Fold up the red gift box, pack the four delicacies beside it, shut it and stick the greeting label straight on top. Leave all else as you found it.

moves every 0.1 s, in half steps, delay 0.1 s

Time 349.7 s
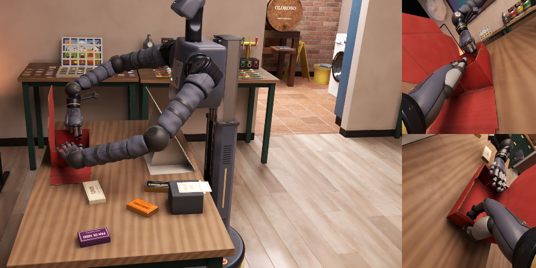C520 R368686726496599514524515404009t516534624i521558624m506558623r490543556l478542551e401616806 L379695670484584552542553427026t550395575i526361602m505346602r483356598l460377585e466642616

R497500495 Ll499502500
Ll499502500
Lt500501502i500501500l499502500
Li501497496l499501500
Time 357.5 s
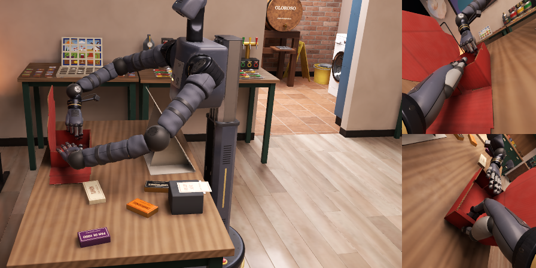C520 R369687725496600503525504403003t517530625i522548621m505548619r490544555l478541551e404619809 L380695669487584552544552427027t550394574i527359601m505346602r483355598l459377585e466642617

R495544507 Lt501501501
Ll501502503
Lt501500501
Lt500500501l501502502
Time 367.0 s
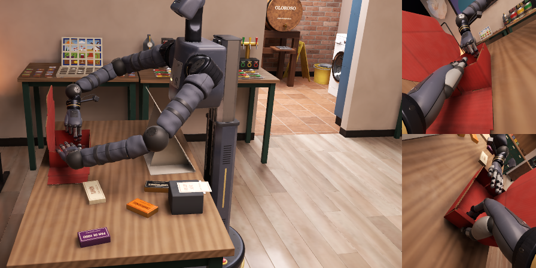C520 R367688724495600504526505403012t517528626i523555624m506555623r490543554l478542551e404620808 L379695669487584553544553427027t550395574i526360601m505346602r483355598l461380588e466642617

R504552516495504487500 L508536502l500499499
Rt499519496 Lt502501501l500501501
Li500497496
Lt502502502l500502503
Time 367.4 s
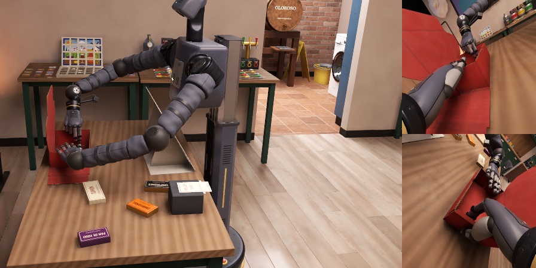C520 R368688724497600502525502403015t516525626i523555624m506555623r490543552l478542551e404621807 L380695669489584553546552428025t549393573i527360601m505346602r483355598l460377584e465642618

R502550517496504488500 Lt503503503l500502503
hold
hold
R503558519
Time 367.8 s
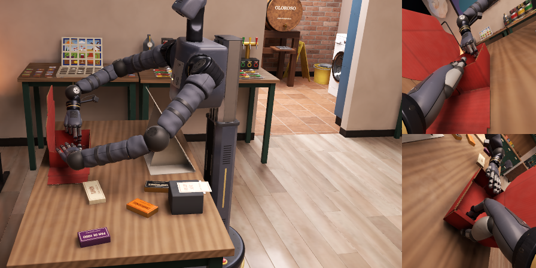C520 R368688724497600501524502403016t516525626i523555624m506555623r490543552l478542551e404621807 L380695669488584553545552428026t549394573i526360601m505346602r483355598l460376584e465642617

R503564519 Lt503502503l500504505
R503564519
Lt502503503
L504534503t503504503
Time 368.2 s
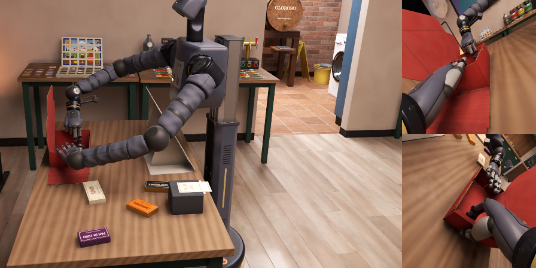C520 R368689723496600502524503403017t516524626i523555624m506555623r490542551l478542551e404621807 L380695669488584553545552428026t550394574i526359601m505346602r483355598l460376584e465642618

Lt505504503
Lt504503503
Lt503502502
R505558522t500524494i500498499m500499500r500501506l500499501 Lt501501502
R505546522495506487500t502537487i499492496m500493497r500500507l501499502 Lt501501502
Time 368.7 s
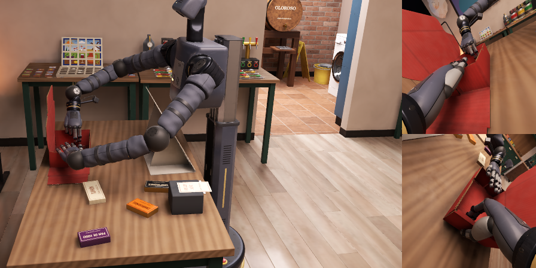C520 R368689723496600502524503403017t516524626i523555624m506555623r490542550l478542551e404621807 L380695669488584553545552428027t550395575i526359601m505346602r483355598l460376584e465642617

R505534522t504549477i497485493m499487493 L505532504t501501502l500504504
R507522521495508487500t505550476r500500505l501500500 Li500501500
R507512521493510488500 L504530503t501502502i500497496l500505505
R505502518r500501504 L505528502t502502502
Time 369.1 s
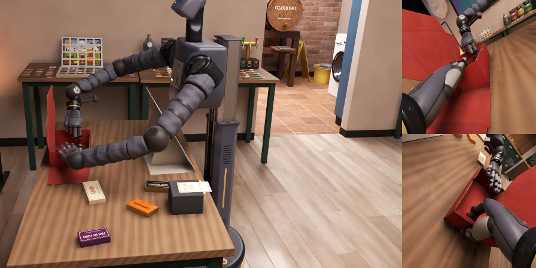C520 R368688725498600504523505403008t515526626i521550622m505549620r490543552l478541552e404620809 L380695669489584553545552428026t551394574i526361602m505346602r483355598l460378586e466642617

R502494512
R498498505501506493500t505546477e501490506 Lt501501502
R496502502510506497500t505544478m500493496r500499500 Lt500501502
R497502499512506498500t505542478i499490494 Lt500502502i500501500
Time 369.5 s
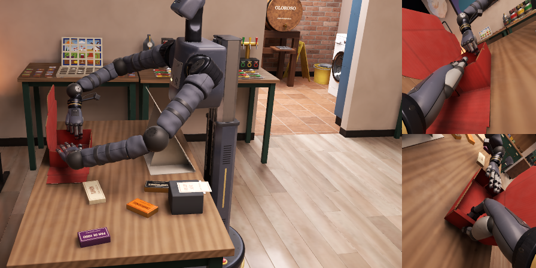C520 R369687727498600507521508403003t515531625i521550622m505549620r490544556l478541551e403618809 L380695669489584553545552427027t552395574i526359601m505346602r483355598l461379586e466642617

R497502495513504500500t505541479i499489494m500491495 Lt502502502i501497496
R498504496508502498500 Lt502502502
L508528498t500501502
R498504496 Lt500501502l499502503
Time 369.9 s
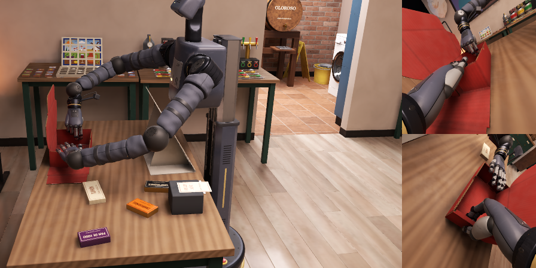C520 R369687727498599515520515403003t515532625i522550622m505550620r490544555l478541551e402617807 L380695669489584553545552427027t552395574i527360601m505346602r483355598l461379586e466642617

R498502496 Lt499501502i500501500
R498502496502500499500 Lt500501502i500497496l499502502
Ll499502503
hold
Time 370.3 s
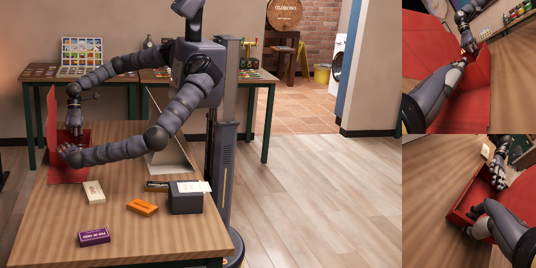C520 R369687727498599515520516403003t515532625i522550622m505550620r490544555l478541551e402617807 L380695669488584553545552427026t550395574i526361602m505346602r483355598l460377585e466642617

Lt501502502l499503503
Lt502502502
Rt504536483i498491496m501493496 Li500501500
Rt503529488i499495498m501496498l500501499 L507528501t504502502i500497496
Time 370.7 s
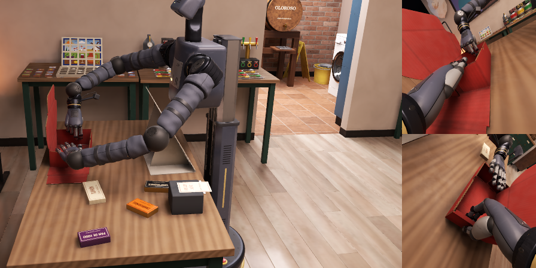C520 R369687727498599515520516403003t515532625i522550622m505550620r490544555l478541551e402617807 L380695669489584553545552427027t550395574i526359600m505346602r483355598l460377585e466642617

R499500498t502522492i499498499m501499500 Ll500503503
R504492500500500500500t501518494i500499500m500501501 Lt501502501
R509484500497500499500t501515495i500501500m500502501 Lt501502502
R504482500487500498500t500512496i500501500m500501500 Lt502503502i500501500l499502503
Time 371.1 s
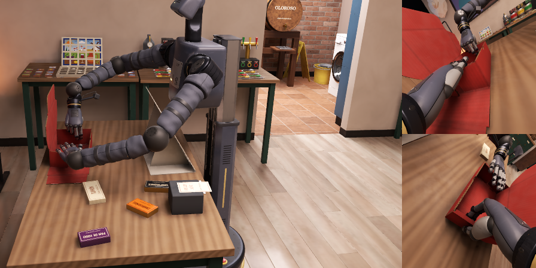C520 R370686727498599515520515403005t516532625i522552623m506552621r490544555l478542550e402616808 L380695669489584553545552428027t551395574i526359600m505346602r483355598l461378586e466642617

R501488502477500494500t500510497i500499500 Lt503503502i501497497
R497494504468502492500t500510497i500499500m500500501 Lt503502502l499502503
R496500505466502491500t501509498i500499500m500500501
R496506505469502494500t501509498 Lt504502502i500500499
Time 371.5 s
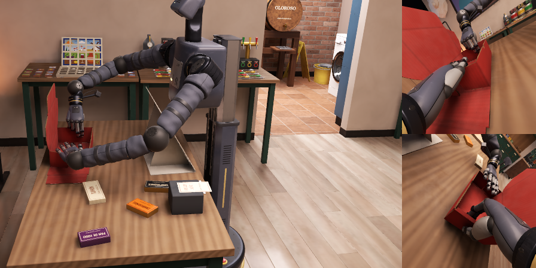C520 R370683727501600497520497402007t515532625i523554623m506554623r490544556l478542550e407619814 L380695669488584553545552428028t552395574i527358599m505346602r483355598l460376584e466642617

R495508503477502494500l501499501 Lt500501502i500500499
R496512500487500498500t501509498 Lt499501502i500500499
R496514497i500499500 Lt498500502i500497496
R498516496499500498500m500500499
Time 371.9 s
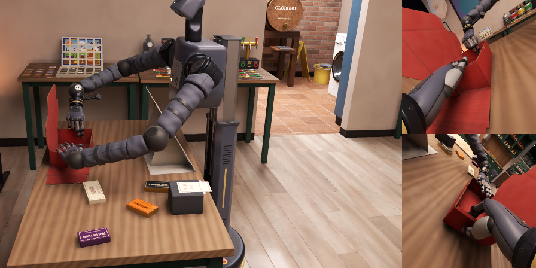C520 R370685727503598483520483403008t516531625i523554624m506554623r490543556l478541551e410623816 L380695669488584553545552427027t551395574i527360602m505346602r483355598l460376584e466642617

R498514496r500499501 Lt500501501l499504505
R498512496
R500512496t501508498i500499499m500503501 Ll499505505
Ll500506506
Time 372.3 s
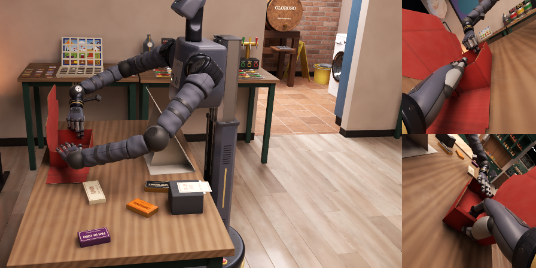C520 R370685727503598482519482404009t516531625i523554624m506554622r490543556l478541551e410623816 L380695669488584553545552427027t550395574i526360601m505346602r483355598l460375583e466642617

Rl500500501
Lt501501502
Ll499502502
R500512496503500496500i499498499m500499500
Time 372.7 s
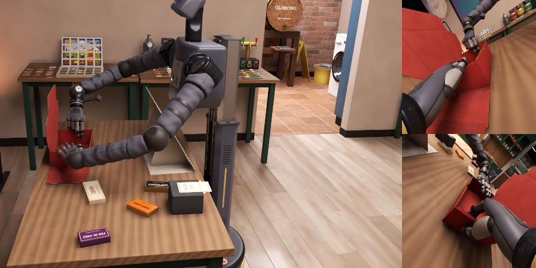C520 R370685727503598482519482404010t516531625i523554623m506557623r490543556l478541552e410623816 L380695669489584553545552427026t549394574i526360601m505346602r483355598l460379586e466642617

R500512496512500498500t500511497i499496499m500498500e488488491
R499514494522500502500l501500500 Lt502502502
R499520494518500499500t501511497i499495499m500498500l501500499
R500526496508500498500t500511497r500500501
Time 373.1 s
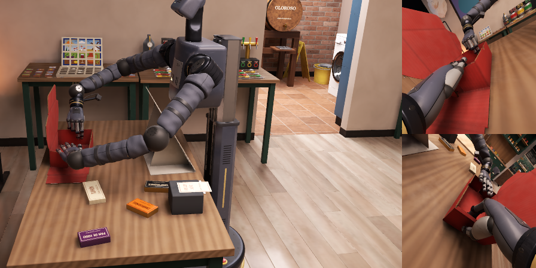C520 R370686727501600491519491402008t517532625i522553623m506555623r490543555l478541552e407620814 L380695669489584553545552427026t549394574i526360601m505346602r483355598l460378586e466642617

R500532500 Ll500502503
R500538500t499515496i501501501 L504528500
R501544502502498495500
R499546503i501501500r499500502
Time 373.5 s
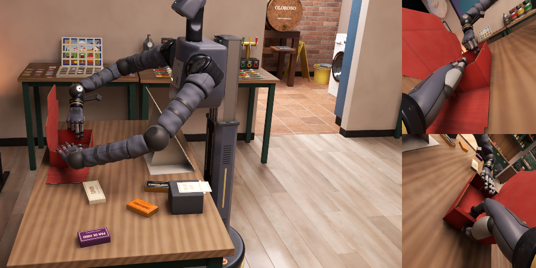C520 R370686727499600492519492402008t517531625i522553624m506554623r490543554l478541551e407621814 L380695669489584553545552427027t549394574i526360601m505346602r483355598l460377585e466642617

R500548504
hold
R500546504r500500502
hold
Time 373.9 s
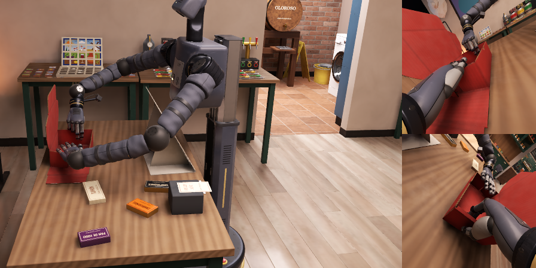C520 R370686727498600492520492402008t517531625i523553624m506554623r490543553l478541550e407621814 L380695669489584553545552427027t549394574i526360601m505346602r483355598l460377585e466642617

Ll501503503
hold
Rt499518494m500499499r500500503l500500501 Ll501503503
R500540504504502491500t501528490i499494498m499494497
R500534504510502493500t502536484i498490496m499490495 Ll500503503
R499532503t502536484
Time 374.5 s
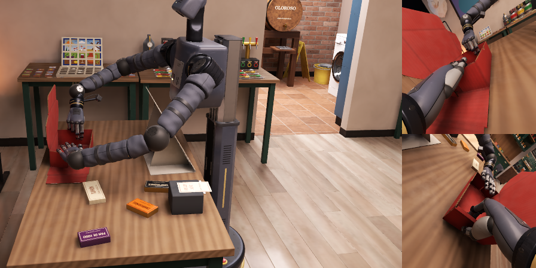C520 R370686727498600494520494402005t517532625i523552623m506552622r490543554l478541551e407620814 L380695669489584553545552427027t549394574i526359601m505346602r483355598l461378586e466642617

Rt502536483i498490495 Ll500503503
R502538504m500492496 Lt501501502l500502503
R500544504
R500546504 Li500501500
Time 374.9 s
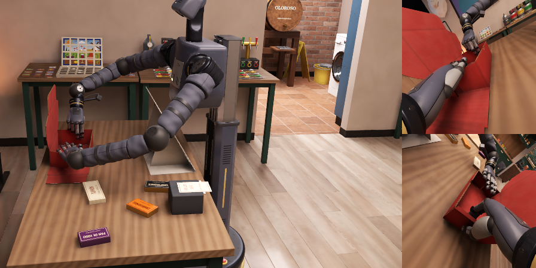C520 R370687727497600495520496402004t517533625i523551623m507551622r490543553l478541551e407620814 L380695669489584553545552427027t549394574i526359601m505346602r483355598l461378586e466642617

Lt501502502i500497496l499501502
Lt502502502
Ll500502502
Lt502501501l500502503
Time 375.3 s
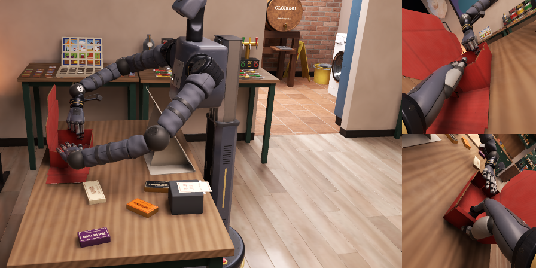C520 R370687727497600495520496402004t518533625i523551623m507551622r490543553l478541551e407620813 L380695669488584553545552427027t549395575i526360601m505346602r483355598l460375583e466642617

Ll500503504
R502544504t502534485i498492496m498494496r499500502l501500500 Ll500503504
R501534502506502490500t501530488i498494498m498496498 Li500501500l500504504
R502520499509502491500t500527490i498495498m499497499 Li501497496
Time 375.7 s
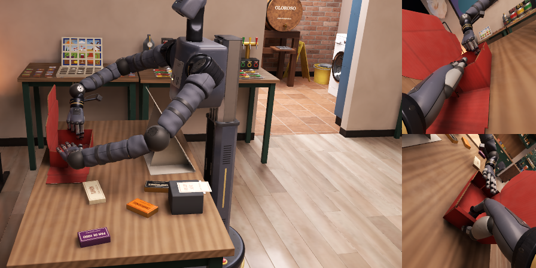C520 R370687727497600497520498402004t517533625i523552623m506551622r490543553l478541551e406620813 L380695669488584553545552427027t550394574i526360601m505346602r483355598l460376584e466642617

R502514499509500491500t500524491i498496498m500497499 Lt501501501l499503503
R503512496505500493500t500522492i499496498m500497499r500500502 Ll499503503
R501520497t501521492
R501528497t501520493i500496499m499498499
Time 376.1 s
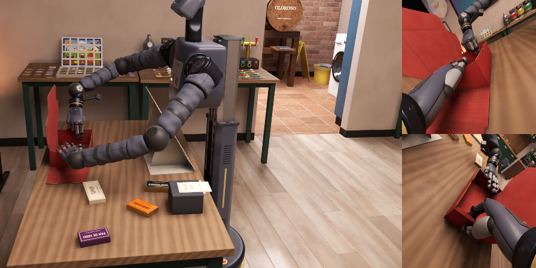C520 R370687727498600500520501402005t517533625i523553624m506552623r490543553l478541551e406619812 L380695669489584553545552427027t550394574i527359600m505346602r483355598l461378585e466642617

R502536499500500496500 Li500501500l499503503
R501544502t500520493i499497499 Li500497496l499503503
R502550504501500493500 Ll499503503
R502554504t500520494m500499500 Ll500503503
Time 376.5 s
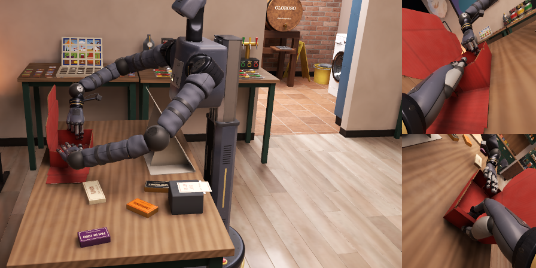C520 R370687727497600499520500402005t517532625i522552623m505552622r490543553l478541551e406620812 L380695669489584553545552427026t549394574i526360601m505346602r483355598l460379586e466642617

R500556504500500491500i500498499
Re501514493 Li500501500l500502503
Li500497496
Lt502502502
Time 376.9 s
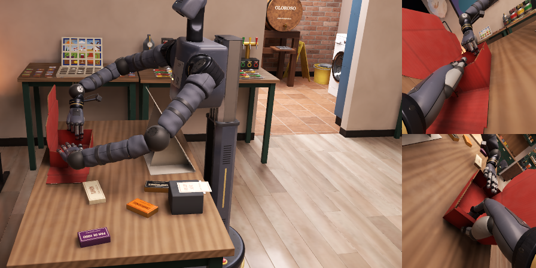C520 R370687726496600498520499402006t517530625i523551623m505551623r490543552l478541551e405619812 L380695669489584553545552427026t549394574i526361602m505346602r483355598l460378586e466642617

R502552508i500499500 Lt502502502l500501502
hold
R502550508t499520494 Li500501500l500502502
R503534505499502489500t499519494i499500500m500501500 Li501498497l500502502
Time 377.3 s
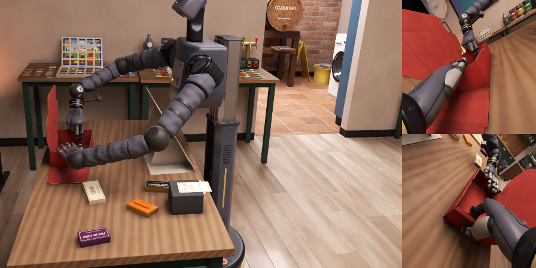C520 R370687727496600499520499402006t517530625i523551623m505551623r490543552l478541551e405619812 L380695669488584553545552427027t549395575i526360601m505346602r483355598l460375583e466642617

R503516505496502488500t499518495 Li501497496l500503504
R502506504489502488500t499517495m501501500 Ll500504504
R501502502484502488500t500516495i500500499 Ll499504504
R501512502491500491500m500501500 Lt501501501l498503503
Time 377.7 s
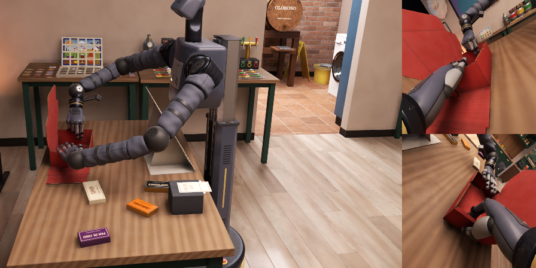C520 R370686727501600492520492402007t516531625i522553624m506553623r490544555l478541551e407620814 L380695669488584553545552427027t550394574i527360601m505346602r483355598l462377585e466642617

R499524503503500496500t501515496i501500500 Lt501501502i500497496l498503503
R500534504511502499500t500516496 Ll498503503
R499540507514502497500 Ll498503503
R500546509514500497500t500515496
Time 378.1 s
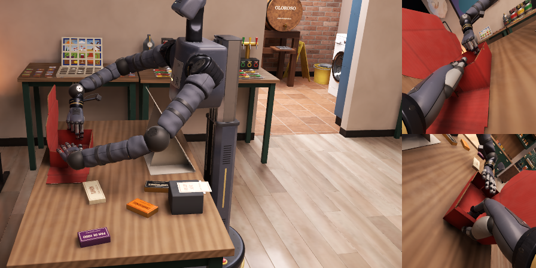C520 R370687727498600497520497402007t516531625i523553624m506554623r490543554l478541551e406620813 L380695669489584553545552428026t549394574i526359601m505346602r483355598l460378586e466642617

R499550510514500497500 Ll499503503
R499552512512502493500 Lt502502502
R500554513
R500554513504502491500
